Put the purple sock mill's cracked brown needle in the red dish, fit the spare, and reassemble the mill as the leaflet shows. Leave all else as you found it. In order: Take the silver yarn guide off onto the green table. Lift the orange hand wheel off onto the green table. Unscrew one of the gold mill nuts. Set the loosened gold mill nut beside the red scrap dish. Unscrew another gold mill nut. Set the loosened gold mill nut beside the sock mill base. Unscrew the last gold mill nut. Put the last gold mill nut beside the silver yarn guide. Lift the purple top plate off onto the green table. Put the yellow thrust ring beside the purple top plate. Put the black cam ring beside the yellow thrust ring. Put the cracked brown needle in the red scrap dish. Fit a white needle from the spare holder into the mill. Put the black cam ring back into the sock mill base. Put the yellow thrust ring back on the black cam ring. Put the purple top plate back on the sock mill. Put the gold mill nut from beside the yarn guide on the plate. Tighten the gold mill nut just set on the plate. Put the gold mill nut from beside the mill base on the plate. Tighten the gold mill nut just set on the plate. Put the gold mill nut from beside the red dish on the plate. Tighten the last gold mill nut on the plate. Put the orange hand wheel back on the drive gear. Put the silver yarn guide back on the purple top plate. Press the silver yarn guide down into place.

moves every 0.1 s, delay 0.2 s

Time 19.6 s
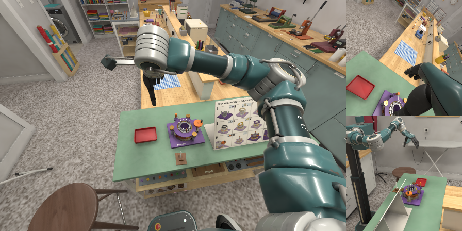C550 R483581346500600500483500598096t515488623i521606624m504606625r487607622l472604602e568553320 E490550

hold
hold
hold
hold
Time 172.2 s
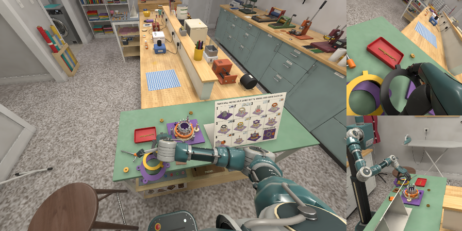C550 R490661330499600501479499598096t515484621i521610622m504608625r488605621l472602603e578613291 E490550

R540479544498489500500
R540485545498488500500t497511502r501496501
R538494543499489501500
R534504537499490501500
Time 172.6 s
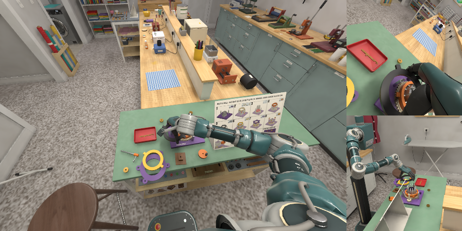C550 R507649349499600497462502592096t515484621i521610622m504607625r487604622l472602603e595595293 E490550

R523514524499493500500
R512518513500496500500
R503514504
hold
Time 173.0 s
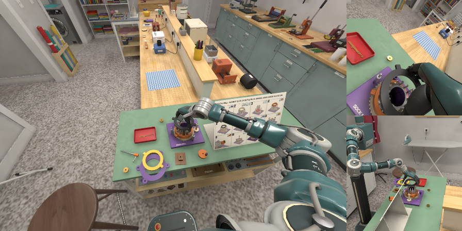C550 R519650362498600496451503587096t515484621i521610622m504607625r488605622l472602603e598591293 E490550

hold
Rt497510502i498488503r500495501
hold
R499500498
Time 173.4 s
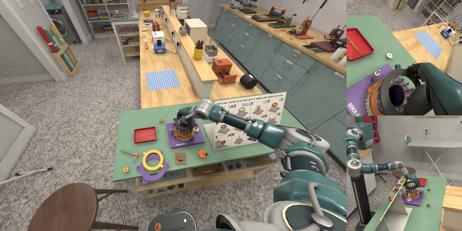C550 R520654363498600496450503587096t515484621i521610622m504607625r488605622l472602603e597592293 E490550

R498502497501501499500
R497503496501502499500
hold
hold
